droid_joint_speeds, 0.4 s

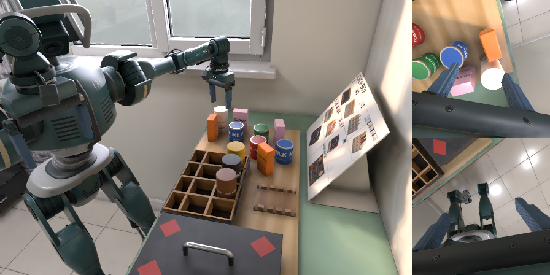R joints 143 44 -102 114 -46 98 -111, 313 -161 342, 0 0 -100, 0 -100 0, 110. L joints 122 109 -101 124 -87 111 -86, 254 467 165, 1 -1 -100, -98 22 -1, 73. Torso joints 352. Base. Camera 832 -353 638, -53 66 -53, 80 60 -5

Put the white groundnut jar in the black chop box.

[0.00, 0.00, 0.00, 0.00, 0.00, 0.00, 0.00, 0.00, -0.50, 0.28, 0.26, -0.07, -0.10, -0.26, -0.62, 0.33, -0.002, 0.000, 0.000, 0.000]
